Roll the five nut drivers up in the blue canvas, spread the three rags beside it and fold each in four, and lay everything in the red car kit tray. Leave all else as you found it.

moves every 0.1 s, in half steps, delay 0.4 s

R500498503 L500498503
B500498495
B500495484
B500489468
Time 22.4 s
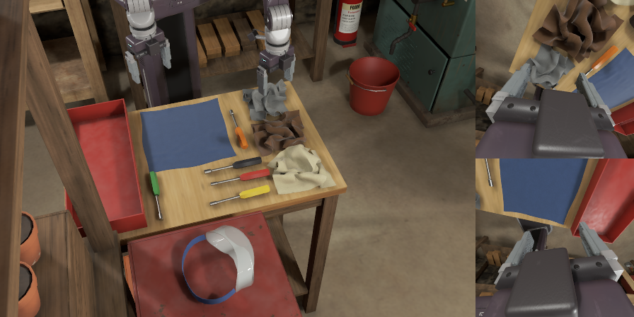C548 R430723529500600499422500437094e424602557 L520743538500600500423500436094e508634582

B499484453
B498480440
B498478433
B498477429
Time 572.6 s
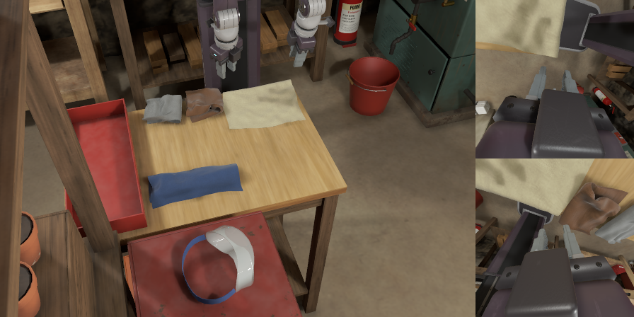C548 R482748560496598519431511428035e479624562 L538748575488597519476479595034e545626583

R506502465494472495500 L499500460494500495500
R507504464495470493500 L499504460494500495500
R508506462497468495500 L499506460495500496500
R508506462495468496500 L501506459494500498500
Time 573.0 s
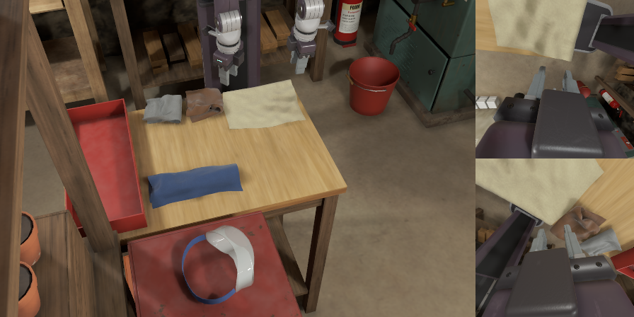C548 R484747551497599514449510414037e478624561 L539747565491599512476486596037e543625582

R508508462495468496500 L501508459494500498500
R508510462495468496500 L499510460495502496500
R508510460495468496500 L499510460495500496500
R507510461495468496500 L499510460495500496500
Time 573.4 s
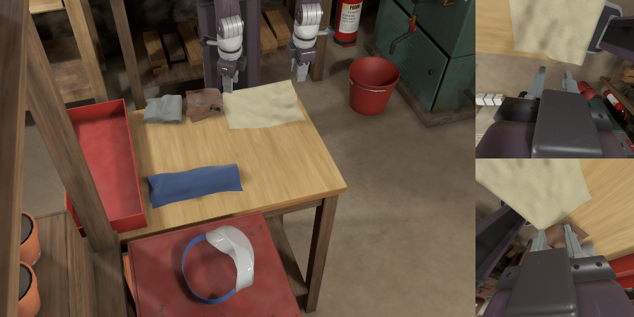C548 R486748543498599511471509405037e478626559 L539748556494599509475490596037e541628580

R506510465495470496500 L500510463
R506510468495474496500 L499510467497500497500
R506510471497476497500 L499510470496500499500
R506508474497478497500 L499508473496500499500
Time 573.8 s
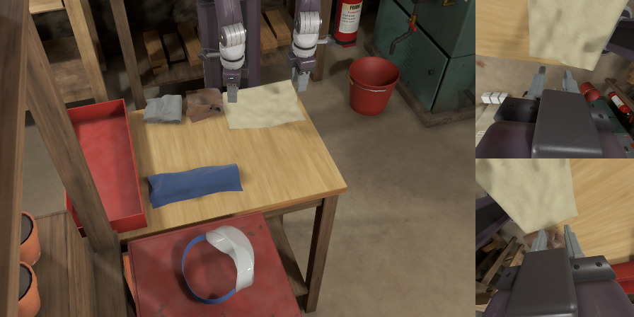C548 R488751534498600507495507400037e478630557 L539751547497600506475493597037e540632577

R505508478497482497500 L501506480
R504506483497486500500 L500506484498500499500
R502504491497490500500 L501504490498500499500
R501500496 L500500494
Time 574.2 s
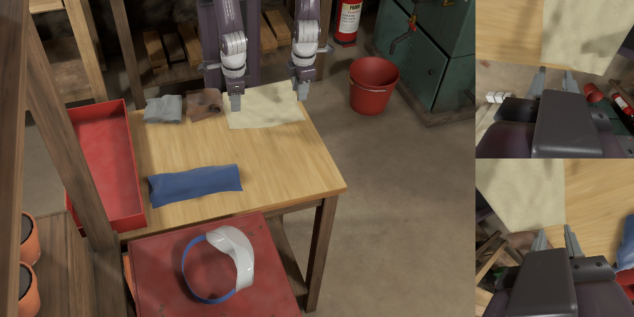C548 R489753527499600505515505401037e477634555 L539753539498600504475496597037e540637574

hold
R499498502500500500500
hold
hold
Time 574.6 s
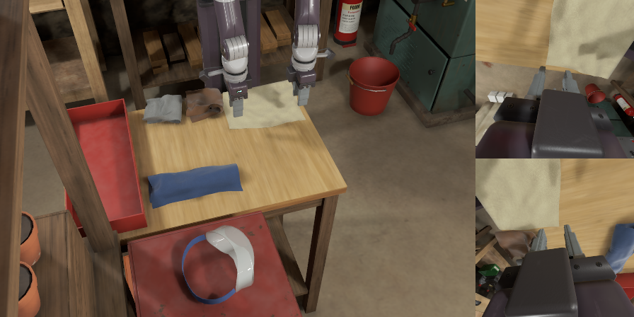C548 R490755523499600503524503403037e477637554 L539755536499600503475497597037e539640573

hold
hold
L502498504
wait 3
R494532519498500499500 L494532508498500499500
R489562535496500499500 L488564514496500499500
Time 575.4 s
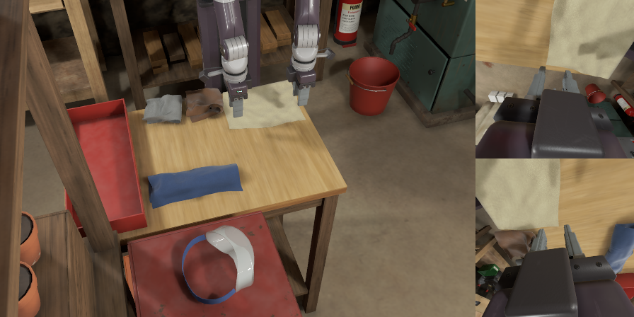C548 R489755523499600503525503403037e477637554 L539755536499600503475497597037e539640573

R486572541496500499500 L486574517496500499500
R490564536496500499500 L489566517496500499500
R492540525 L492540512
L496512505
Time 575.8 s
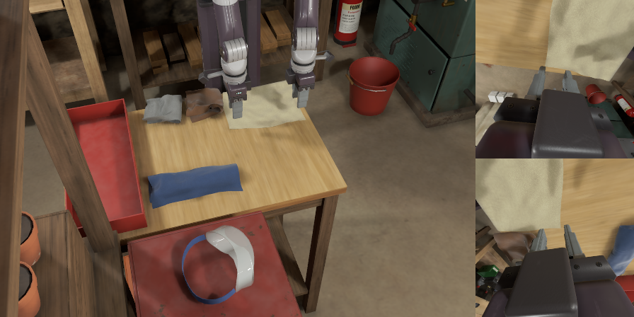C548 R489760525499600503525503403037e477639553 L538760537500600503475497597037e539642573

hold
R500498503
hold
hold
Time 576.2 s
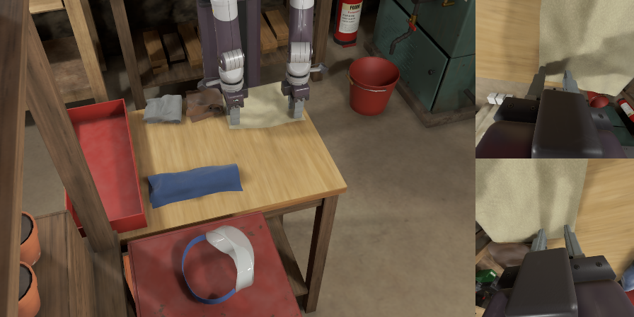C548 R487771531500600500525500403037e479647552 L536771539500600500475500597037e537652571

R500502500 L502502501
R500508503 L500508503
R500508503 L500510503
R500504500 L499506502
R499502502
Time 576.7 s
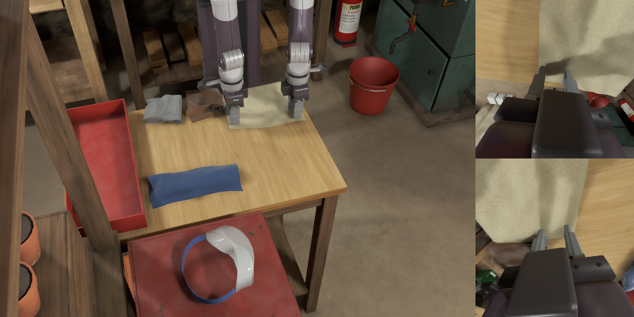C548 R487771531500600500525500403037e479647552 L536771539500600500475500597037e537652571

hold
L502502501
R500500503
L499500502
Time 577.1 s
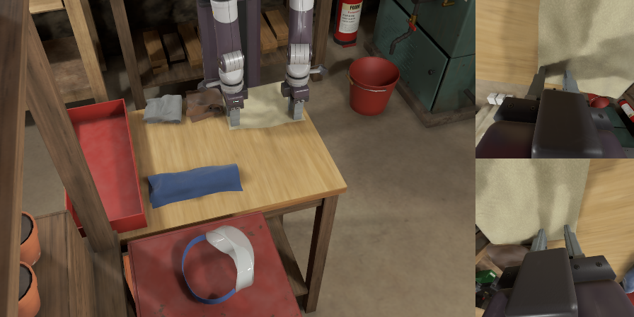C548 R487772531500600500525500403037e479649551 L536772539500600500475500597037e537653571

hold
R500500500
L502500501
R503500497 L503500500
R505500494500498500500 L504500498500498500500
R505500491500496500500 L505500497
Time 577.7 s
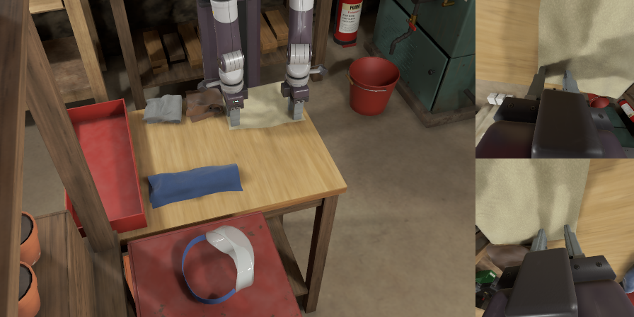C548 R487772531500600500525500403037e479649551 L536772539500600500475500597037e537653571

R506500490500496500500 L504502495500498500500
R507500485 L504500495500496500500
R509500484500496500500 L505500494
R509500484 L506500492500498500500
